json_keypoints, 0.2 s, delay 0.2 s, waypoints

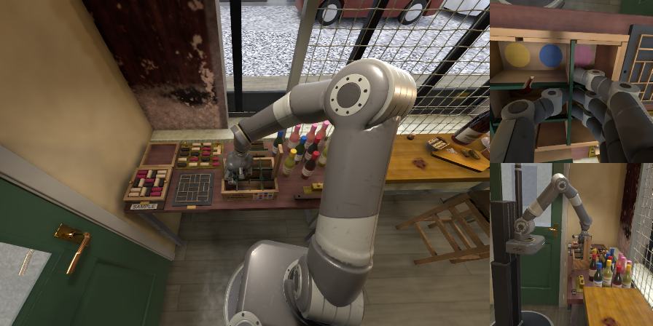R 453 292 945, -5 13 -99, -20 97 14, 0, tips 0 -13 175, 30 8 178, 0 8 177, -30 8 177. Base. Camera 12 170 1664, 59 11 -80, 18 -98 0
{"arm": {"points": [459.2, 276.3, 1064.1, 455.4, 282.2, 943.9, 451.4, 301.6, 946.6], "thumb": [0.0, -12.6, 174.8], "index": [30.3, 7.6, 177.8], "middle": [0.0, 8.0, 177.3], "ring": [-30.3, 8.3, 176.9]}, "base": [0.0, 0.0, 0.000]}

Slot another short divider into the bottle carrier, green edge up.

{"arm": {"points": [459.1, 275.1, 1059.9, 455.4, 281.0, 939.7, 451.5, 300.4, 942.5], "thumb": [0.0, -13.7, 174.7], "index": [30.3, 8.7, 177.8], "middle": [0.0, 9.1, 177.4], "ring": [-30.3, 9.4, 177.0]}}
